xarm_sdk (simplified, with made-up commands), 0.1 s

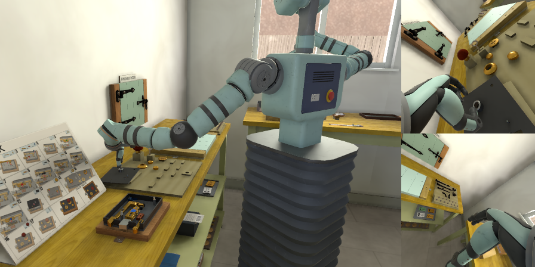R 367 -424 415, -1 0 -100, 100 0 -1, 81, tips 13 -10 103, 18 89 104, 3 90 105. L 422 557 37, 3 -2 -100, -88 47 -4, 19, tips 14 -17 90, 14 -61 92, 5 -36 62. Base. Camera -632 953 478, 77 -59 -27, -60 -80 2
right.set_servo_cartesian([366.7, -423.8, 415.3, -179.7, -0.1, 90.0])
right.set_gripper_position(850)
right.move_thumb(12.6, -10.3, 103.3)
right.move_index(17.8, 89.0, 104.3)
right.move_middle(3.4, 89.6, 105.3)
left.set_servo_cartesian([421.9, 557.3, 37.3, -178.0, 0.0, -118.2])
left.set_gripper_position(195)
left.move_thumb(14.3, -17.4, 90.2)
left.move_index(13.9, -60.8, 91.8)
left.move_middle(5.2, -36.2, 62.3)
base.move(0.0, 0.0, 0.0)

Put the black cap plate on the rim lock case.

right.set_servo_cartesian([366.5, -423.8, 415.3, -179.8, -0.2, 90.0])
left.set_servo_cartesian([421.7, 557.8, 29.7, -178.0, 0.0, -118.2])
left.move_thumb(14.2, -17.2, 90.1)
left.move_index(14.0, -60.9, 91.8)
left.move_middle(5.2, -36.2, 62.4)
base.move(0.1, -0.1, 0.0)
